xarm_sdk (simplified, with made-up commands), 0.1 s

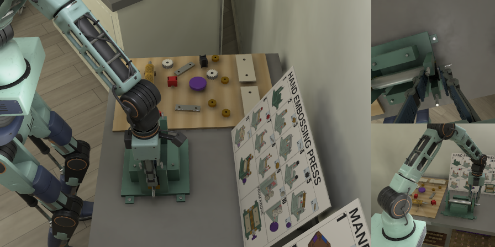R 467 -314 97, 0 0 -100, 0 -100 0, 30. Base. Camera 575 -966 1046, -1 65 -76, 100 -2 -3
arm.set_servo_cartesian([466.7, -314.2, 97.4, -179.8, 0.0, 0.1])
arm.set_gripper_position(182)
base.move(0.0, 0.0, 0.0)

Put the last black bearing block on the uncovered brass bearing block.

arm.set_servo_cartesian([466.8, -314.2, 105.0, -179.8, 0.0, 0.1])
arm.set_gripper_position(224)
base.move(0.0, 0.2, 0.0)
